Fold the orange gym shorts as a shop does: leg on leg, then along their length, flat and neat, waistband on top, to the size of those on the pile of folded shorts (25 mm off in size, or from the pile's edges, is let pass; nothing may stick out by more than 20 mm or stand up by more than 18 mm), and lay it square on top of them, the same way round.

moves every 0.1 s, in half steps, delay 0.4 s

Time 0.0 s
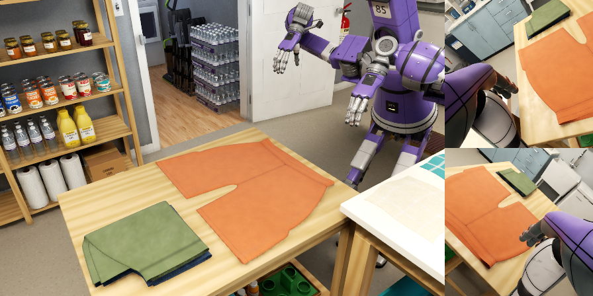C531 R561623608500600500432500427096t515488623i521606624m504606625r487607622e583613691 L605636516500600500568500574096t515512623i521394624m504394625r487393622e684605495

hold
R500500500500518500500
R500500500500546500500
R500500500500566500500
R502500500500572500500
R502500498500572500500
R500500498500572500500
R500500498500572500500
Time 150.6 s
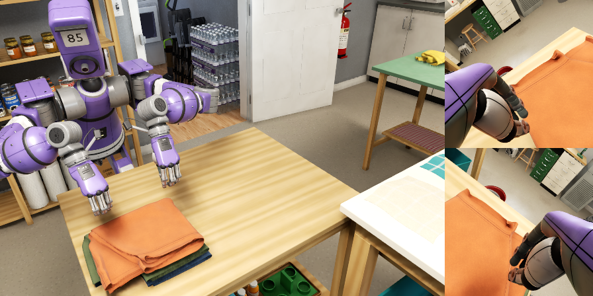C531 R414661435502600507565504424004t515537624i521556625m504557625r487557622e327638455 L451661460493600501452496588004t515463624i521444625m504444625r488444622e477631546

R547544463499492496500 L536544454496510501500
R544544467497492496500 L532544457496508501500
R540540470497492496500 L529542462496506501500
R534536473499494496500 L526536468496506501500
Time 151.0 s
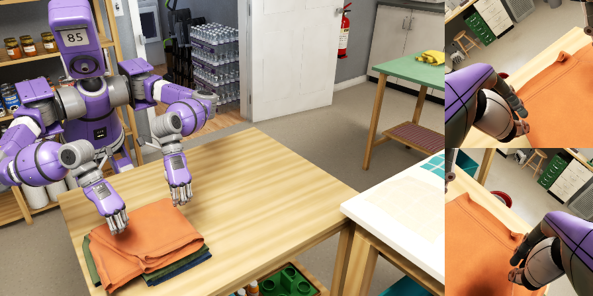C531 R426670426503600507570503429004t515537624i521556625m504557625r487557622e336641455 L460670449493600500459497591004t515463624i521444625m504444625r488444622e474636543

R527532480499496496500 L520532473
R522528483500496498500 L517526477498504500500
R516520484 L514518482
R514514484 L512514484
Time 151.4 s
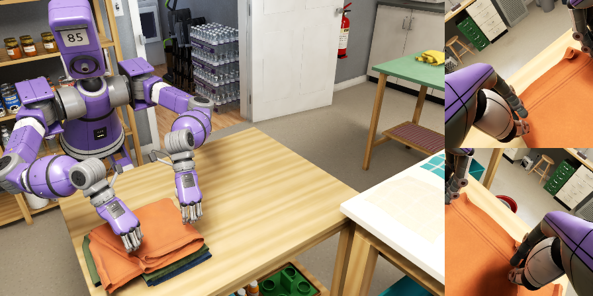C531 R435679419504600507575501434004t515537624i521556625m504557625r487557622e345644457 L466679441492600498464499593004t515463624i521444625m504444625r488444622e470640538

R512510484 L512510482
R512508482m500500501 L512508482
R513506480 L511506480
R513506480m500501501 L511506480
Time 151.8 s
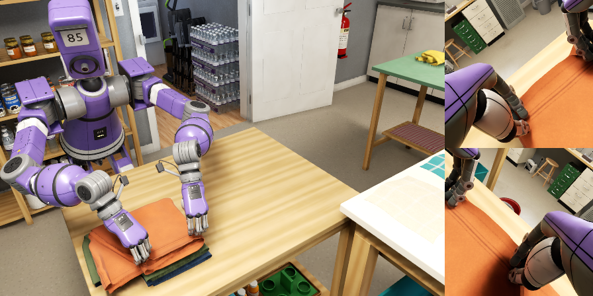C531 R439684416505600507576501435004t515537624i521556625m504556625r487557622e350645459 L470684436491600498467499594004t515463624i521444625m504444625r488444622e467641535

R512506482m500502501 L512506482
R510508484 L510508484
R506510487m500503501 L508508489
R505510491 L505508491
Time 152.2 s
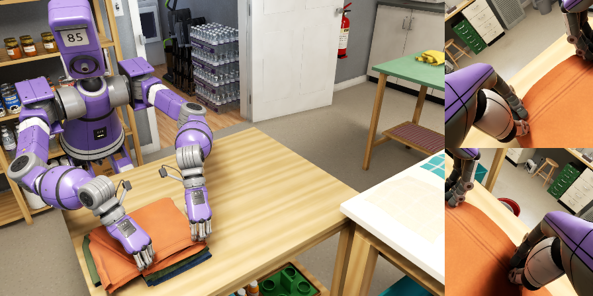C531 R441685412505600507576501435003t515537624i521556625m504555625r487557622e355644460 L472686433491600498467499594004t515463624i521444625m504444625r488444622e463641531

R503512493m500503501 L503508495
R501512496t499502499m500503501 L501510496
Lm500498501
Ri500502501 Lt499498500
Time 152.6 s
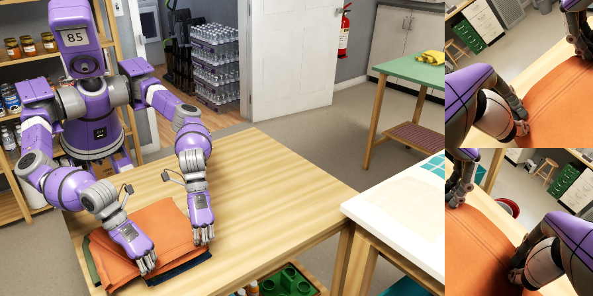C531 R443686409506600507576500435004t516536625i521556625m504555625r487557622e359643461 L474687430491600497466500594004t515463624i521444625m504444625r488444622e460640528

Rt499504500m500503502
hold
Li500499500m500497501
Rt498504499
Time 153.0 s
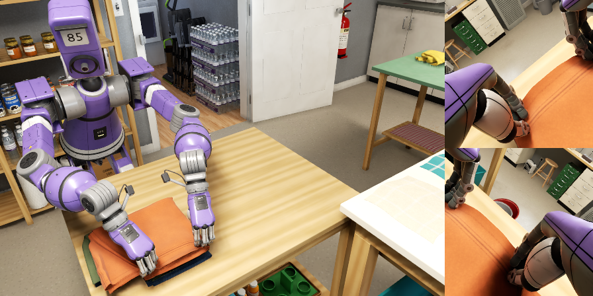C531 R443686409506600507576500435005t516535624i521556625m504556625r487557622e359643461 L474687430491600497466500594004t515464625i521444625m504445625r488444622e459640527

Lt500498499
Lm499497501
Rt499504498
Rm499502500
hold
Ri501502500
R500504498t499503499 L502500500
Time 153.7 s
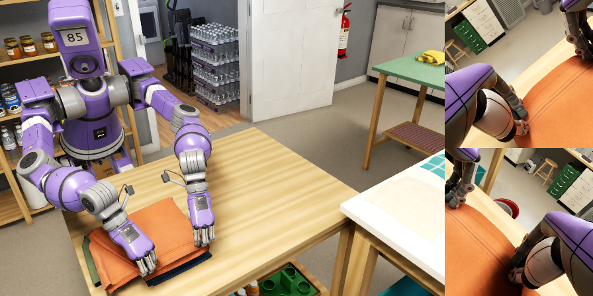C531 R443686409506600507576500435004t515537624i521556626m504557626r487557622e359643461 L474687430491600497466500594004t515462624i521444625m504444625r488444622e459640527

R500494498m500501501 L502490500t501499500
R500482498i500501500 L502480498
R500472498m500500501 L500470498m501500501
R498464500t500500501i499499500m500499500 L498464500t500501500m501502500
R498462502t501498501 L499462504e511474506
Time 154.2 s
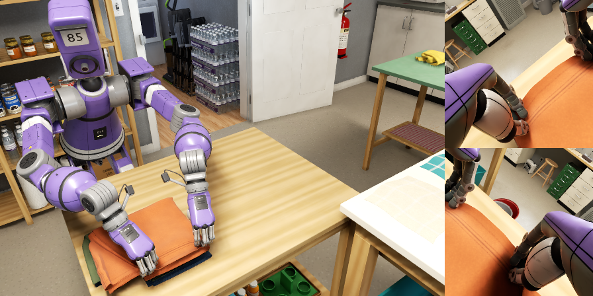C531 R443686409505600507576500435004t515539624i522557626m503558626r487557622e359643461 L474686430491600497466500594004t515462624i521443625m503442625r488444622e460640528

R499466504t501497501m501499499 L499466504e509478507
R499474506i500499500 L499472504
R499484504 L498484502
hold
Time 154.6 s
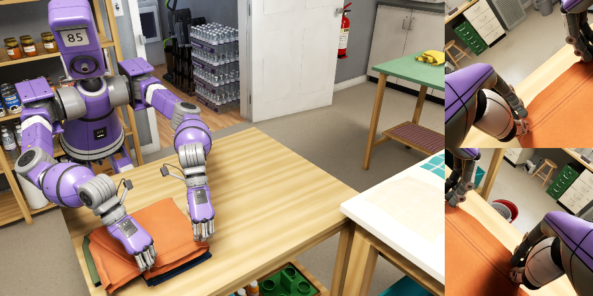C531 R443679409505600507576500435003t514539624i521557626m503557626r487557622e359640460 L474679430491600497466500594004t515462624i521443625m504443626r488444622e461636528

hold
R480502499498502500500 L488502516500498498500
R457502496498506500500e447506483 L477504536500496498500
R432508494498508502500 L465508553502492498500
